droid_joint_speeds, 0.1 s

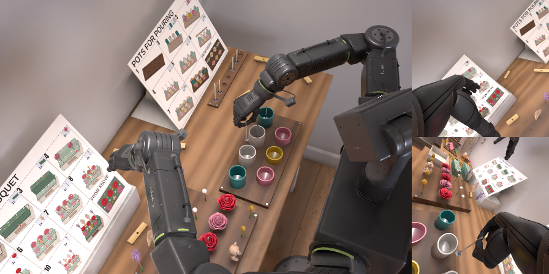R joints 74 85 -72 133 90 -50 0, 409 -230 952, 6 6 -100, 67 74 8, 0, tips 15 32 90, 16 44 92, 6 36 61, -8 33 55, -18 33 49. L joints 140 35 -120 101 100 -61 52, 541 118 1132, 0 0 -100, -99 17 0, 81, tips 13 10 103, 18 -89 104, 3 -90 105, -11 -90 102, -24 -88 86. Torso joints 656. Base. Camera 148 532 1993, 27 -53 -81, -91 -41 -4

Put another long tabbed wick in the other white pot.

[-0.15, 0.00, -0.08, 0.09, -0.23, 0.17, 0.08, 1.00, 0.000, 0.000, 0.000, 0.000, 0.000, 0.000, 0.000, 0.000, 0.000, 0.000, 0.000, 0.000, 0.000, 0.000, 0.000, 0.00, 0.00, 0.00, 0.00, 0.00, 0.00, 0.00, 0.00, 0.000, 0.000, 0.000, 0.000, 0.000, 0.000, 0.000, 0.000, 0.000, 0.000, 0.000, 0.000, 0.000, 0.000, 0.000, 0.000, 0.000, 0.000, 0.00]
